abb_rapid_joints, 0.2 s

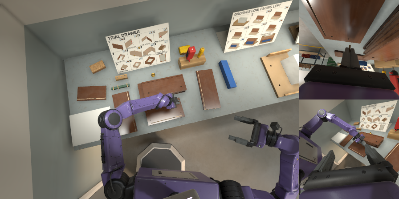R joints 147 115 63 130 112 89 -56, 358 -268 1232, 29 87 -39, 90 -38 -20, 94. L joints 101 17 50 87 122 21 143, 543 -49 901, 17 -59 -79, 96 27 1, 4. Torso joints 801. Base. Camera 274 109 2008, 24 3 -97, 7 -100 -1
T_ROB_R: MoveAbsJ [147.1,114.8,63.0,129.8,112.1,89.2,-55.7], vmax, fine, tool0;
T_ROB_R: g_MoveTo 94.0;
T_ROB_L: MoveAbsJ [101.0,16.6,50.1,87.5,122.0,21.1,143.1], vmax, fine, tool0;
T_ROB_L: g_MoveTo 4.3;
Set_torso [801.4];
Set_base [0.0,0.0,0.0];

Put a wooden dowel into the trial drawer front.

T_ROB_R: MoveAbsJ [147.1,114.7,63.0,129.9,112.2,89.0,-55.5], vmax, fine, tool0;
T_ROB_L: MoveAbsJ [98.4,13.4,48.7,85.1,122.1,18.1,146.7], vmax, fine, tool0;
T_ROB_L: g_MoveTo 0.4;
